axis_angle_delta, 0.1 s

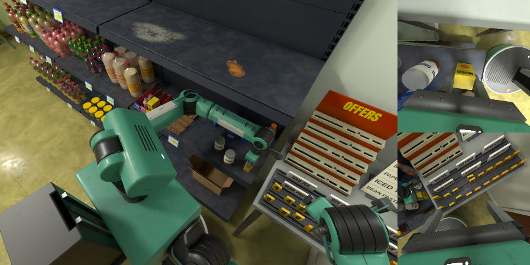R 358 -410 371, 41 -9 -91, -21 -98 0, 110. L 543 -125 71, -1 0 -100, -100 -6 1, 42. Base. Camera 39 -248 916, 43 41 -81, 71 -70 2

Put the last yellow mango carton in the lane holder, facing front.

right position: 0.0 0.0 0.0
left position: -0.1 0.0 3.0; gripper: 3.7
base: 0.0 0.0 0.0
